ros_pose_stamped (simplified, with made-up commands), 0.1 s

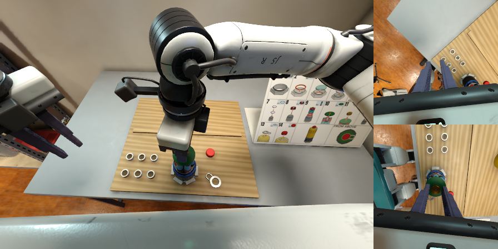R 300 -1 984, -1 0 -100, 96 -27 -1, 34. L 300 265 1025, 0 0 -100, 78 -63 0, 25. Base. Head -2 55. Camera 142 -3 1324, 57 -2 -82, -4 -100 0
right_pose: {position: {x: 0.3001, y: -0.0009, z: 0.9837}, orientation: {x: -0.795, y: -0.606, z: 0.001, w: 0.002}}
right_gripper: {position: 0.0341}
left_pose: {position: {x: 0.2995, y: 0.2645, z: 1.0249}, orientation: {x: -0.902, y: -0.432, z: -0.003, w: 0.002}}
left_gripper: {position: 0.0247}
base: {forward: 0.0000, left: 0.0000, turn_left: 0.000}
head: {pan: -0.035, tilt: 0.959}

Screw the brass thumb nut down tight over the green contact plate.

right_pose: {position: {x: 0.3001, y: -0.0008, z: 0.9836}, orientation: {x: -0.795, y: -0.606, z: -0.002, w: 0.000}}
right_gripper: {position: 0.0121}
head: {pan: -0.033, tilt: 0.958}
